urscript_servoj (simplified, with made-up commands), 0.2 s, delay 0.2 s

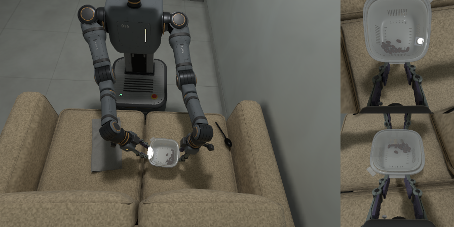R joints 56 -16 45 28 -89 -69, 653 80 74, 6 62 -78, 100 -10 0, 38. L joints 63 9 44 18 -106 -98, 668 250 79, 2 -23 -97, -100 8 -4, 38. Torso joints 261. Camera 1029 100 1033, -52 9 -85, 2 100 9
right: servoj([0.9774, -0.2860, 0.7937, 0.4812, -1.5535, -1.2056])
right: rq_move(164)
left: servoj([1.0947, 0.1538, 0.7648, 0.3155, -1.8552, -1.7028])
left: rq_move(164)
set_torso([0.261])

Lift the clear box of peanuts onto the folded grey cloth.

right: servoj([0.8845, -0.1747, 1.0407, 0.5489, -1.7196, -1.1852])
right: rq_move(187)
left: servoj([1.0764, 0.0240, 0.8633, 0.2535, -1.9112, -1.6134])
left: rq_move(188)
